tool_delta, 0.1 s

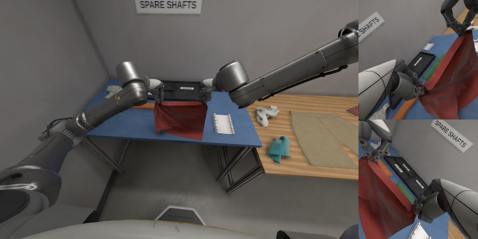R 126 385 472, 1 100 9, -26 -9 96, 0, tips 18 47 131, 26 52 135, 5 49 135, -12 51 131. L -106 400 494, 1 100 10, -42 9 -90, 0, tips 17 -42 135, 25 -55 136, 8 -54 135, -11 -52 132. Base. Head 5 48. Camera 630, 0 75 67, 100 0 0

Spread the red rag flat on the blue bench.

R496513516500500500500t503528484i492478488m499490493 L495487516500500500501t506456476i494523488m498511494r500499500
